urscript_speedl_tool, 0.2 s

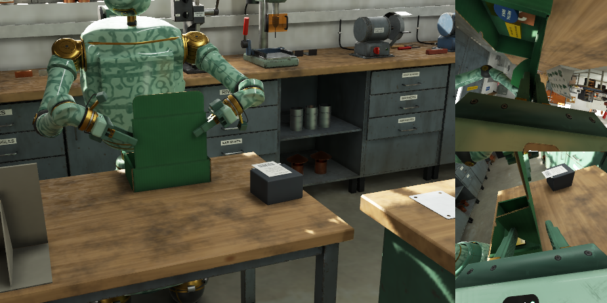R -295 473 1544, 82 49 28, 32 -1 -95, 56. L -102 473 1603, -82 51 -26, 30 0 -95, 8. Base. Camera 644, 0 32 95, 100 2 0

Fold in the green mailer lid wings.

speedl(in_tool([0.050, 0.012, 0.083, 0.00, -0.02, -0.01]), a=5) # right
rq_move(186) # right
speedl(in_tool([0.000, 0.000, 0.000, 0.00, 0.00, 0.00]), a=5) # left
rq_move(255) # left
set_base([0.000, 0.000, 0.00])
